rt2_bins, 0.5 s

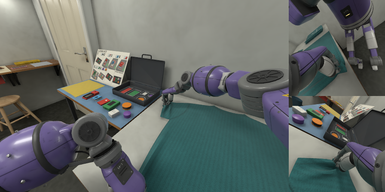R 712 -345 15, 1 0 -100, 92 40 1, 0, tips 12 51 119, 23 51 125, 3 54 124, -12 50 122. L 331 -25 16, 0 0 -100, 82 58 0, 0, tips 17 -44 122, 21 -58 125, 5 -56 125, -12 -53 122. Base. Head -19 29. Camera 206 -29 401, 83 -28 -49, -32 -95 0

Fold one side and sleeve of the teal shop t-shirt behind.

0 128 127 140 127 129 129 255 128 128 128 128 128 128 129 126 128 128 127 128 128 128 132 129 126 130 255 128 128 128 128 128 128 128 128 128 128 128 128 128 128 128 128 128
